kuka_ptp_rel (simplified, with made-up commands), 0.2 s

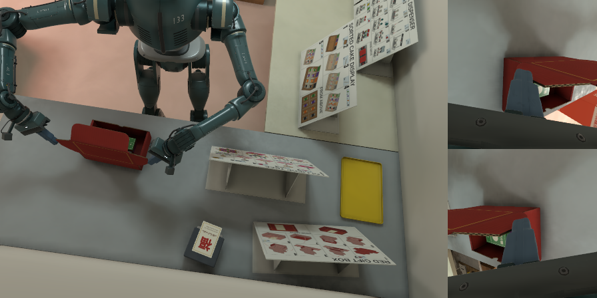R joints 76 78 -80 89 -63 63 8, 495 -382 165, 31 52 -80, 1 -84 -54, 0. L joints 78 22 -77 77 -85 62 34, 559 -22 166, 11 -60 -79, -29 -78 55, 0. Torso joints 453. Base. Camera 932 160 1313, -35 7 -93, -1 100 8

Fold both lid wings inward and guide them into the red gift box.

R: PTP_REL {A1 -0.39, A2 1.33, A3 -0.07, A4 2.51, A5 -0.32, A6 -1.13, A7 0.84}
R: GRIP(0.4)
L: PTP_REL {A1 -0.42, A2 1.09, A3 -0.29, A4 2.83, A5 -1.03, A6 -1.14, A7 1.59}
L: GRIP(0.2)
